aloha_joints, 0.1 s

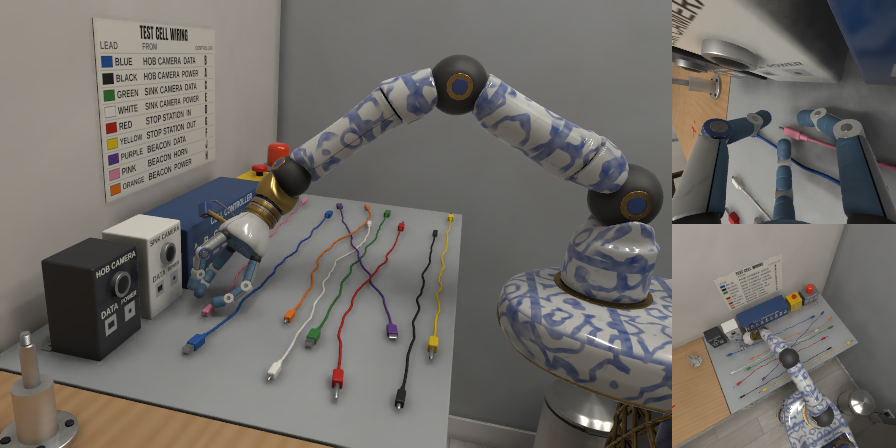R joints -7 55 0 74 68 41 74, 708 241 38, 33 66 -67, -30 -60 -74, 36, tips 0 -25 147, 22 13 147, -23 13 147. Torso joints 524. Base. Camera 317 962 433, 23 -92 -32, -96 -26 7
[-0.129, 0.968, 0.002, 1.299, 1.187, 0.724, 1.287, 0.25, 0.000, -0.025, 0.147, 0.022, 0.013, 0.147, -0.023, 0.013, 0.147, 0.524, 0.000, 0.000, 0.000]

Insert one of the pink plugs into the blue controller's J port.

[-0.121, 0.989, 0.013, 1.292, 1.174, 0.752, 1.247, 0.19, 0.000, -0.021, 0.145, 0.017, 0.010, 0.145, -0.019, 0.010, 0.145, 0.524, 0.000, 0.000, 0.000]
